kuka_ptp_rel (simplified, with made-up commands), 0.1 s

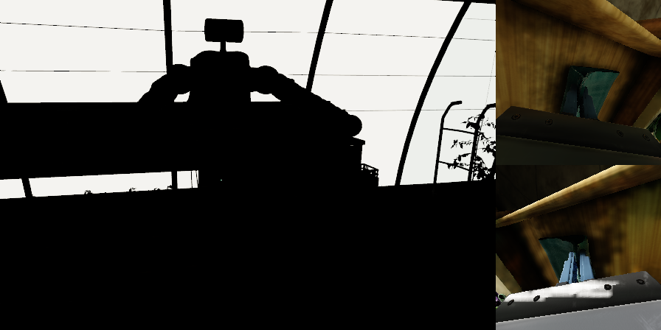R joints 49 41 -98 125 16 -83 5, 520 -82 728, 47 -1 -89, -89 1 -47, 7. L joints 52 50 -101 128 16 -75 3, 522 162 730, 46 0 -89, 89 0 46, 7. Torso joints 755. Base. Camera 2050 -315 1282, -95 22 -23, 22 97 1

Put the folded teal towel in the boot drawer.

R: PTP_REL {A1 -0.80, A2 -0.02, A3 -0.54, A4 0.20, A5 -2.17, A6 -0.33, A7 0.62}
R: GRIP(5.2)
L: PTP_REL {A1 -0.93, A2 0.03, A3 -0.35, A4 0.09, A5 -2.18, A6 -0.18, A7 0.70}
L: GRIP(5.7)
